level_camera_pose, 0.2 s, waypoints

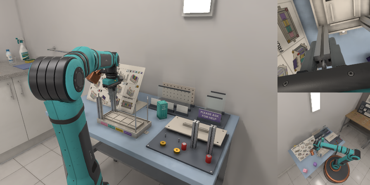R -158 438 1030, 0 100 0, -57 0 -82, 22. Base. Camera 1377, 0 37 93, 100 1 0
R461609508500600500443500418022 B500500500

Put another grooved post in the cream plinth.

R461609508500600500443500418036
